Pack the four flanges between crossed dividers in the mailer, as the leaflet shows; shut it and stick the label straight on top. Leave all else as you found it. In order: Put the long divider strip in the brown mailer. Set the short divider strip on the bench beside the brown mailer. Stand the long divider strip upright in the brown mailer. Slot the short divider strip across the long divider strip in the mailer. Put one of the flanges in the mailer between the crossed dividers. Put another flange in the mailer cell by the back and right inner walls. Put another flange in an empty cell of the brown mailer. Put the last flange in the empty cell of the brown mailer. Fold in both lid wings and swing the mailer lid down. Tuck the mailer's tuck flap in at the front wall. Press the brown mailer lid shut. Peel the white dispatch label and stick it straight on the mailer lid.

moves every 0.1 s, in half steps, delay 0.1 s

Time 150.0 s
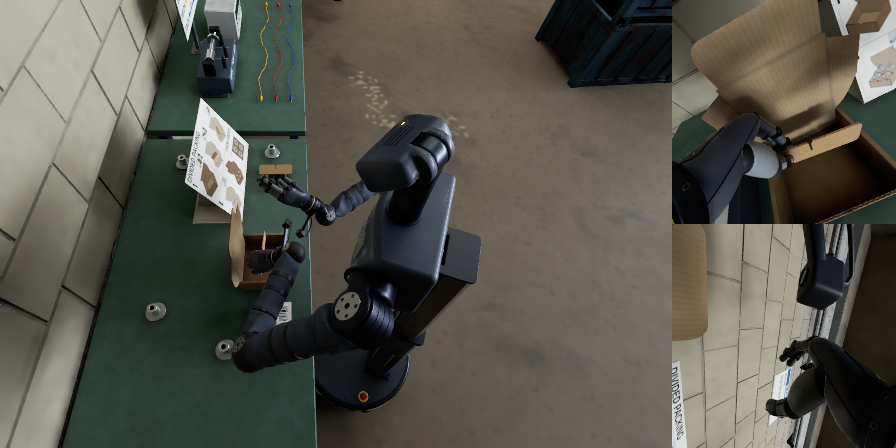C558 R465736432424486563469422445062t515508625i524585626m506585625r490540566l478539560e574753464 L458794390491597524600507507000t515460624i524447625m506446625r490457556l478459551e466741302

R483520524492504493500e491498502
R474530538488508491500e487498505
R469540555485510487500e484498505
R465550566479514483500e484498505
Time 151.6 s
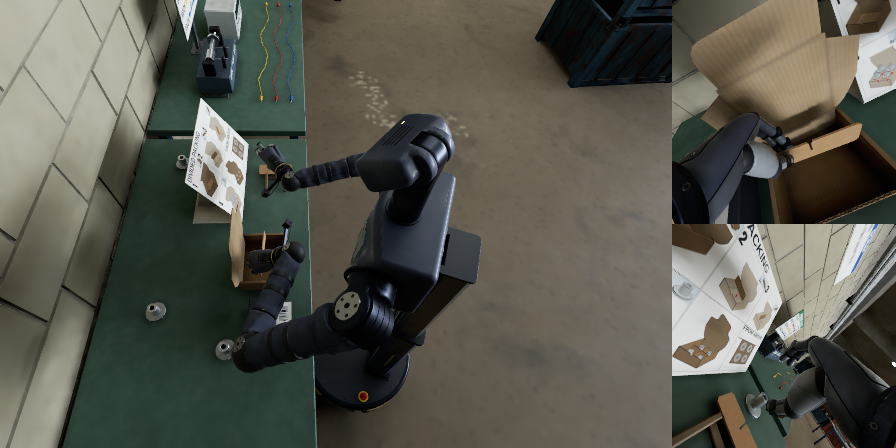C558 R453788503483574565442439554062t515508625i524585626m506585625r490540566l478539560e555749469 L458794390491597524600507507000t515460624i524447625m506446625r490457556l478459551e466740302

R526552553450542501500e471488508
R525544539453540501500e472488507
R524538527456538502500e475488507 L502500499
R519532518460534504500e477488506
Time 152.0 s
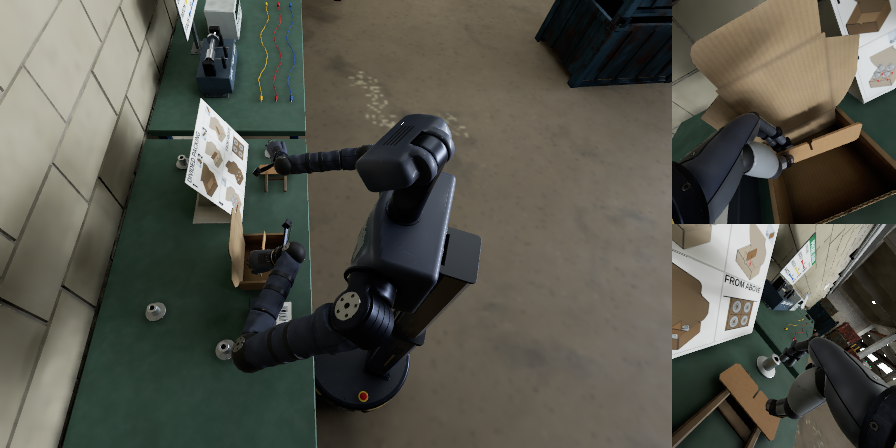C558 R460800514499593536464466587062t515508625i524585626m506585625r490540566l478539560e549746471 L458794390491597524600507507000t515460624i524447625m506446625r490457556l478459551e466740302

R513524510465530504500e479488506
R511518504470526503500e482490506
R508514501475522504500e485492504
R504508499482516504500e490494503
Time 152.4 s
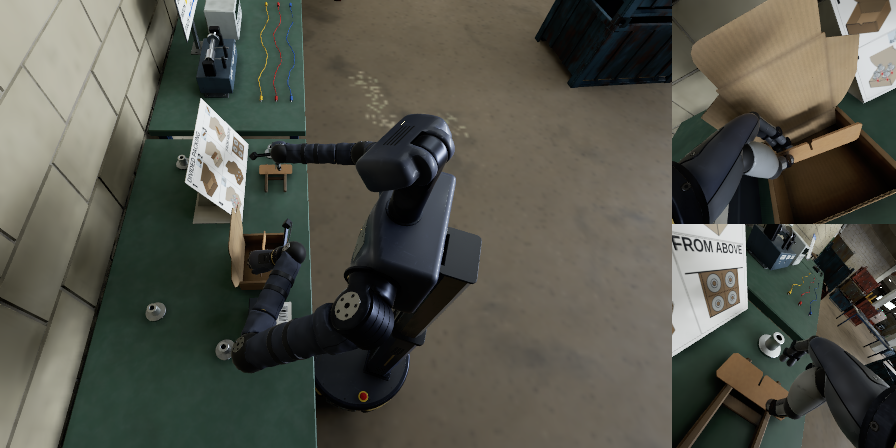C558 R463806515501599510487490599062t515508625i524585626m506585625r490540566l478539560e544744472 L458794389491597524600507507000t515460624i524447625m506446625r490457556l478459551e466741302

R502504499488510501500
R502502499493504501500
R500500500
hold
